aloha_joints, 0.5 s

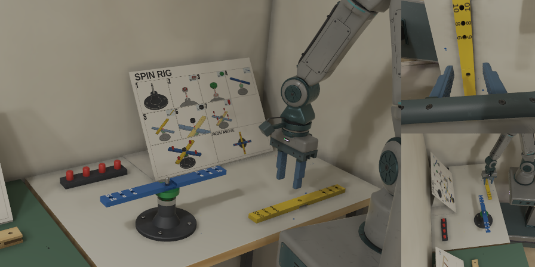R joints 14 13 32 142 -15 28 -72, 350 84 82, 0 0 -100, 98 21 0, 46. Torso joints 484. Camera -607 749 641, 85 -38 -37, -39 -92 5
[0.245, 0.224, 0.565, 2.480, -0.259, 0.481, -1.248, 0.42, 0.484]

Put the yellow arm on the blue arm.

[0.126, 0.370, 0.391, 2.517, -0.483, 0.312, -1.084, 0.42, 0.484]
